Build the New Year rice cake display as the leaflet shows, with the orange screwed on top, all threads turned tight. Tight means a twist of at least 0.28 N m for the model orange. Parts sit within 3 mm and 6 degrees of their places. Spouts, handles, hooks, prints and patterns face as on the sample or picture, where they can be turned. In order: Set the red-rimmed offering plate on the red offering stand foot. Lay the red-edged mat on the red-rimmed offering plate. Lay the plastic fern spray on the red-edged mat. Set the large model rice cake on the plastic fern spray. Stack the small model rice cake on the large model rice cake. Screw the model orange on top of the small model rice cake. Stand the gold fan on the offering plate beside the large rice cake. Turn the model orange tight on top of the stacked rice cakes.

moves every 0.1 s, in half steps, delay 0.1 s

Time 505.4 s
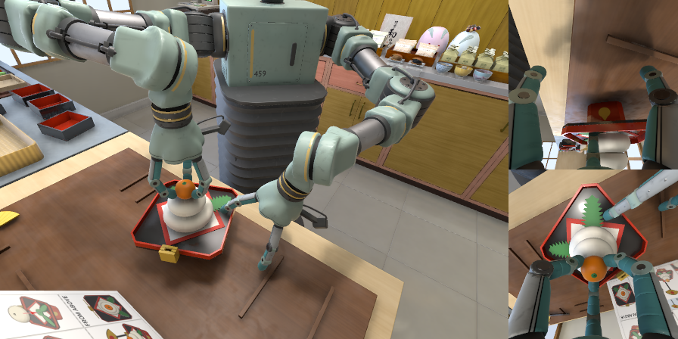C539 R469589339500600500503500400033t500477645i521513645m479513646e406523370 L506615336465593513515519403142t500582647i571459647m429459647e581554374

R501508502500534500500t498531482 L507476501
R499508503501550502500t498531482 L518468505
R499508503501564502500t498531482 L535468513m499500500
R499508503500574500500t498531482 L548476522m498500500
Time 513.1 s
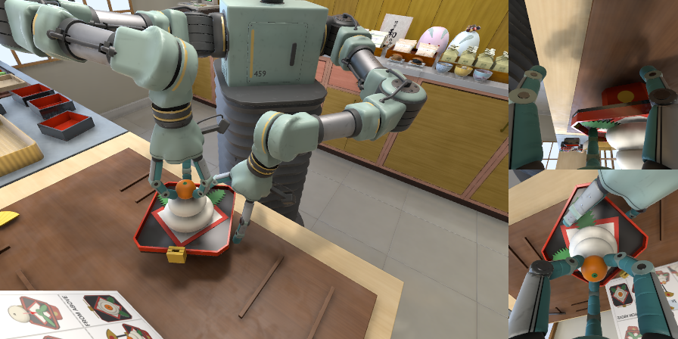C539 R469589340500600499508499400033t500477645i522513645m479514645e406523370 L493614351465593512515518403142t500582647i571459647m429459646e577555374

Rt498530482
Rt498530482 L503498503
R500508504t498530482 L506498504m499500500
Rt498530482 L511498504
Rt498530482 L514498502
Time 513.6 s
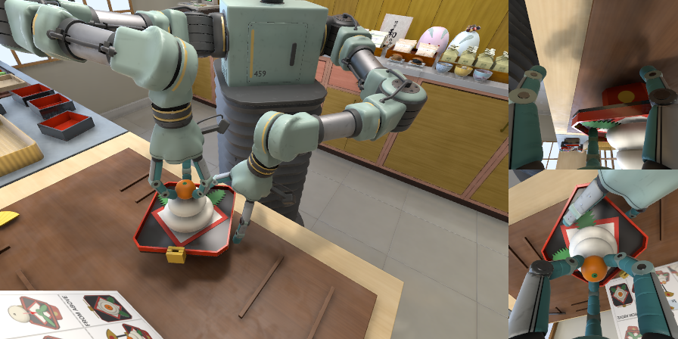C539 R469589339500600499508499400033t500477645i522513645m479513645e406523370 L493614351465593512515518403142t500582647i571459647m429459646e577555374

Rt498530483 L515500500m501500500
Rt498530483 L516500497
Rt498530483 L515498495
R499508503t498530483 L516498492m501501501
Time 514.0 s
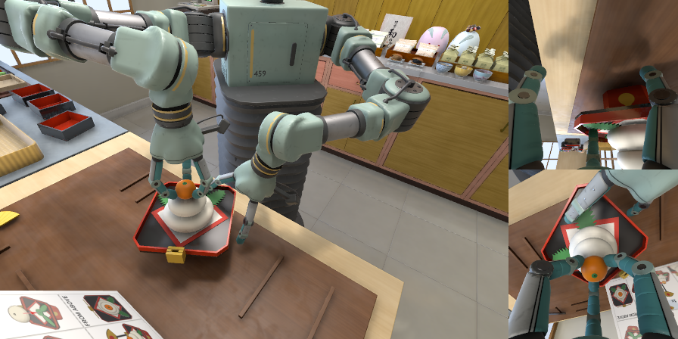C539 R469589340500600499508499400033t500477645i522513645m479513645e406523370 L495615351465593512515518403142t500582647i571459647m428458646e579555374

Rt498530483 L515498493
Rt498530483 L513498494
Rt498530483 L510498498m502502501
Rt498530483
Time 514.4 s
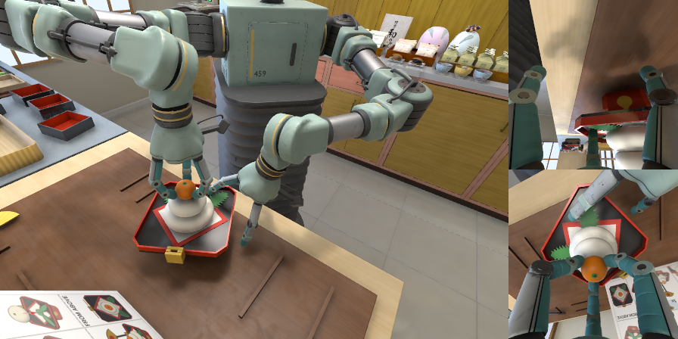C539 R469589339500600499508499400033t500477645i522514645m479513646e406523370 L497615350465593512515518403142t500582647i571459647m428458646e580555375

Rt498530483 L504498500
Rt498530483 Lm502502501
Rt498530483 Lm503502502
Rt498530483
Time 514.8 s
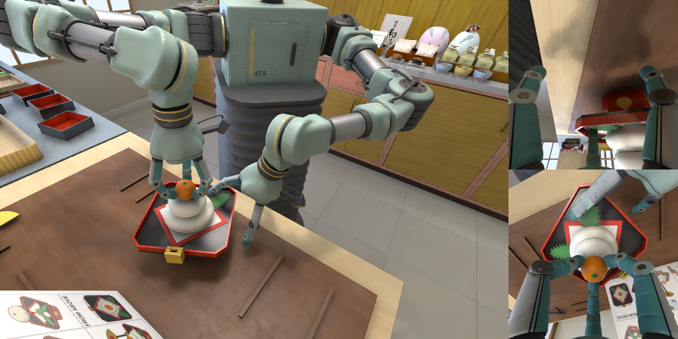C539 R469589339500600499508499400033t500477645i521514645m479513646e406523370 L498615350465593512515518403142t500582647i571459647m428458646e581555375

Rt498530483 L501496502
Rt498530483 L503486503
Rt498530483 L507476501m503502501
Rt498530483 L531468496500498500500
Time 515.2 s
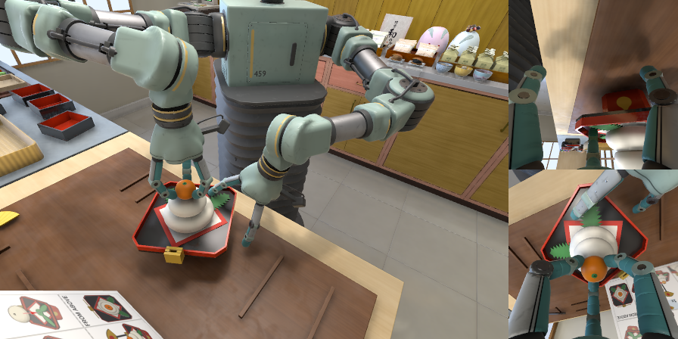C539 R469589339500600499508499400033t500477645i521514645m479513646e406523370 L498614349465593512515518403142t500582647i571459647m429459647e581555375

Rt498530483 L559468490m500500499
Rt498530483 L585476485500496500500m498499499
Rt498530483 L597488481500494500500
Rt498530483 L583504484500494500500
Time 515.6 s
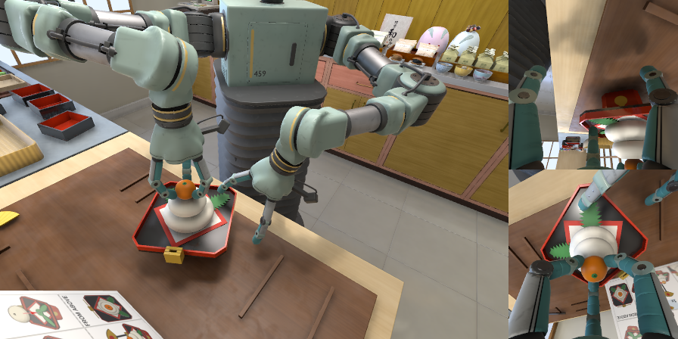C539 R469589339500600499508499400033t500477645i521514645m478513646e406523370 L505610348465593512516518403142t500582647i571459647m431460647e587551375

Rt498530483 L560516488500494500500
Rt498530483 L531526495
Rt498530483m539475469 L510528498
Rt498530483 L496524502
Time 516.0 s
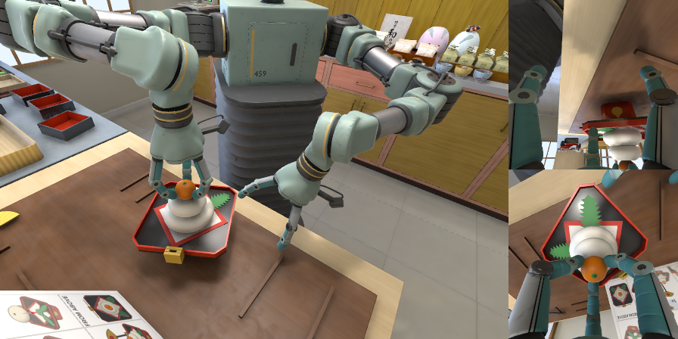C539 R469589339500600499508499400033t500477645i521514645m478513646e406523370 L516612345464593511519518404142t500582647i571459647m429459647e596552378

Rt498530483 L488516503
Rt498530483i463481474 L485508507
Rt498530483 L486502509
Rt498530483
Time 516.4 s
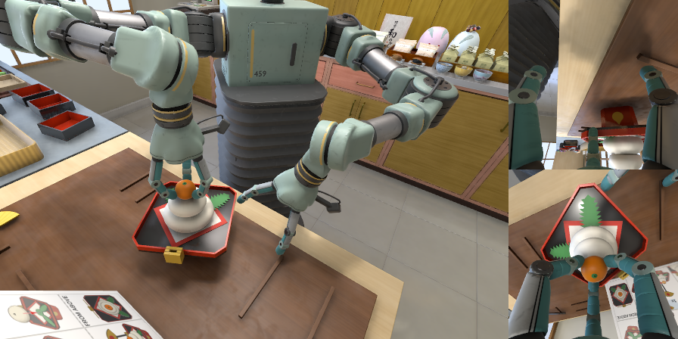C539 R469589339500600499508499400033t500477645i521514645m478513646e406523370 L515615345464593511519518404142t500582647i571459647m429459647e595554378

Rt498530483 L496498506
Rt498530483 Lm498499499
Rt498530483
Rt498530483
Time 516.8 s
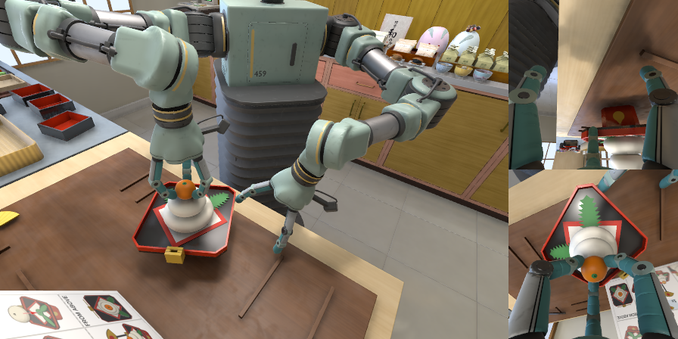C539 R469589339500600499508499400033t500477645i521514645m478513646e406523370 L514615346464593511519518404142t500582647i571459647m431460647e594555378

Rt498530483 Lm497499499
R500508504503514501500t498530483
R500508504503540501500t498530483 Lm497499499
R502508504502576499500t498530483
R502508504500610500500t498530483
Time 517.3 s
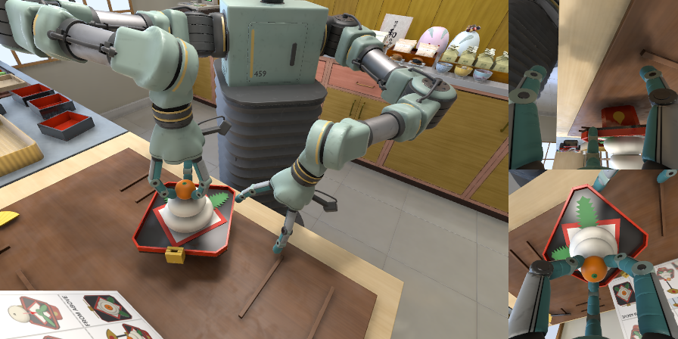C539 R469589339500600500497500400033t500477645i521514645m478513646e406524370 L514615346464593511519518404142t500582647i571459647m430459647e594555378

R502508504500632500500t498530483 Lm497499498
R501508502500644500500t498530483 Lm496499498
R501508502502648499500t498530483e502520495
R501508502502648499500t498530483
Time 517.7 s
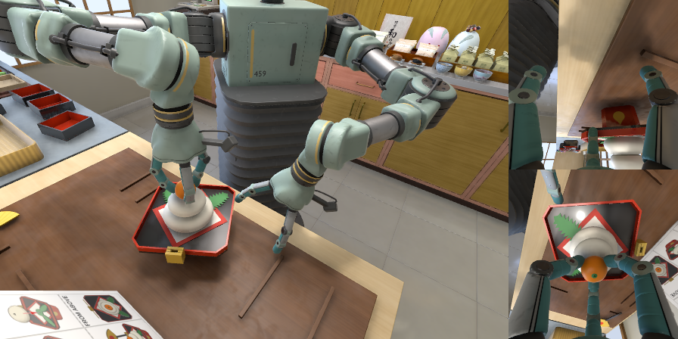C539 R469589339500600499433499426033t500477645i521514645m479513646e406526369 L514615346464593511519518404142t500582647i571459647m430459647e594555378

R501508502502648499500t498530483
R499508503500650500500t498530483
R499508503500650500500t498530483 Lm496499499
R499508503500650500500t498530483
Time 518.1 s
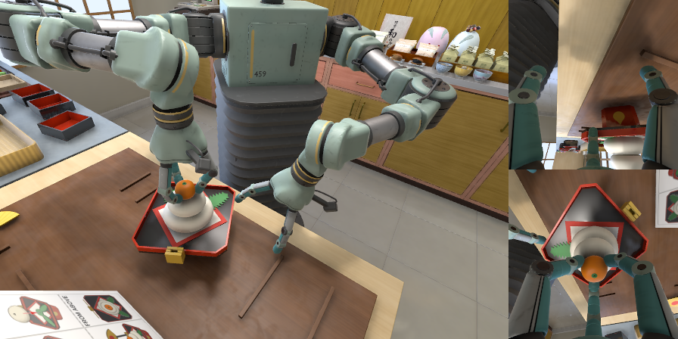C539 R470589339500600500400500498033t500477645i522513645m479514645e406529369 L514615346464593511519518404142t500582647i571459647m430459647e594555378

R498506501500650500500t498530483
R498506501500650500500t498530483 L499498503
R498506501500650500500t498530483m538473468 Lm495498498
R497506503499650498500t498530483m538472467
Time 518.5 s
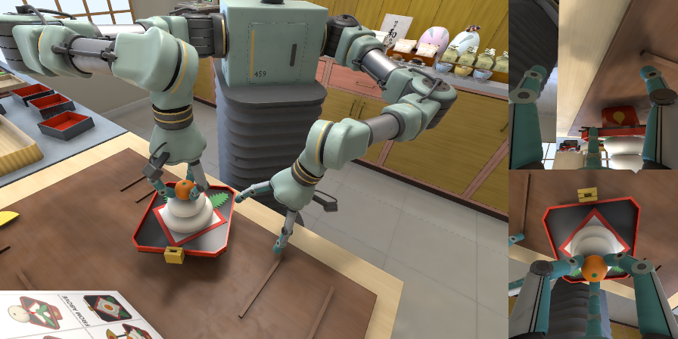C539 R469589339500600500430500571033t500477645i523512645m480515645e406532368 L514615346464593511519518404142t500582647i571459647m430460647e594555378

R497506503500652500500t498530483i461484474m538471466 L497498503
R497506503500652500500t498530483 Lm495497497
R497506503500648500500t499530482i460486474m536471467
R497506503500642500500t499530483m535470468 L497498503
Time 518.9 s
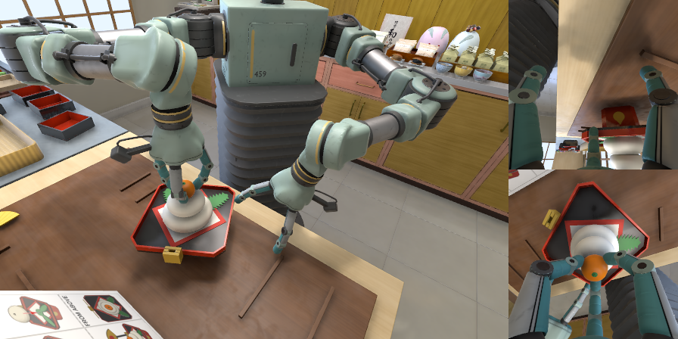C539 R469589339500600500505500600033t500477645i524511645m482515645e405537368 L514615346464593511519518404142t500582647i571459647m429460647e594555378

R498506505500632500500t499530483
R500506504500622500500t499530483m536469467 Lm495496497
R500506504500610500500t499530482i459487474 L497498503
R500506504500598500500t499530483i456490474m536467463 L497498503500500500500
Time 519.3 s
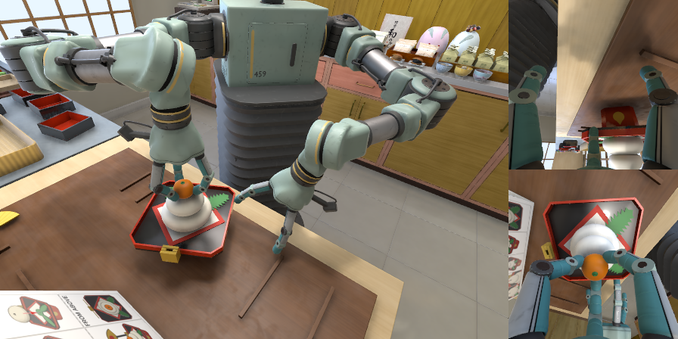C539 R469590339500600500569500573033t500477645i527508645m484515645e405540368 L514615346464593510519518404142t500582647i571459647m430461647e594555378

R501506506500586500500 Lm494495497
R503506505499576498500t499530483i452495474m529464465 Lm494494497
R503506505499560498500i449499473m525463467
R503504503499544498500i447502473m523461466 Lm493491496
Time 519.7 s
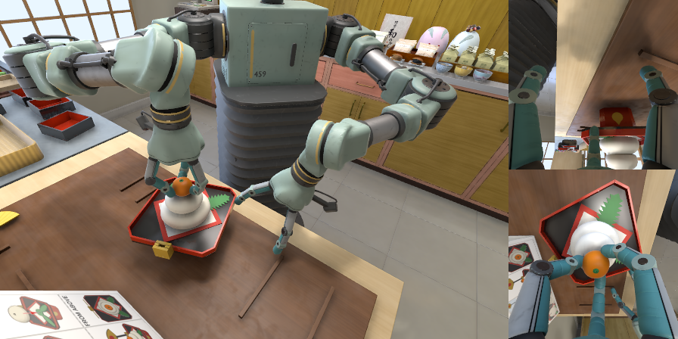C539 R468590339499600500593501536034t500477645i533501644m493518643e406543368 L514615346464593510520518404142t500582647i571459647m431463648e594555378

R503504503499530498500i445505473m521460466
R503504503499522498500i443508472m519459466 Lm492490495
R503504503499518498500m518457466 L494500507m492490495
R503504503501518497500t501531482m517457466 Lm491489494
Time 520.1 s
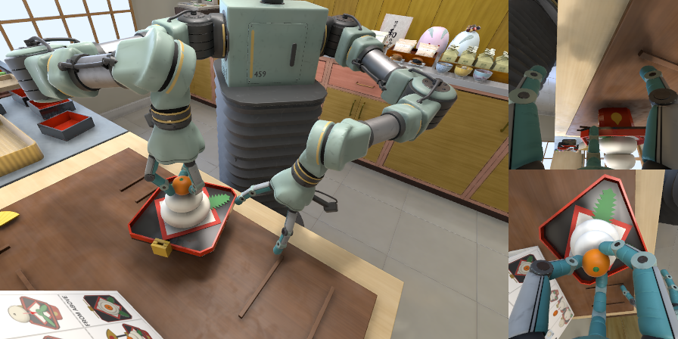C539 R468590339499600500598501522035t500477645i536497644m497518642e406544368 L514615346464593510520519404142t500582647i571459647m431462648e594555378

Rt501531482i441510472m515457468
Rt501531482i440510471
R505504502499508498500t501531482i440510470m513457469 Lm490490493
Rt502531482i439510469m512457470 Lm489490493
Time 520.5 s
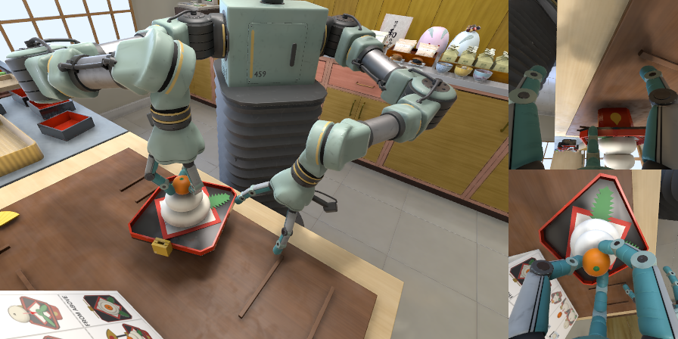C539 R468590339499600500599501517036t500477645i537495643m499518641e406545367 L514615346464593510520519404142t500582647i571459647m432460648e594555378

Rt502531482m512457471
Rt502531482m511457472 Lm488491493
R503502503498502496500t501524488i443503472m514464476
R503502503500490496500t501509497i472496491m508488493 L498498505m487491493
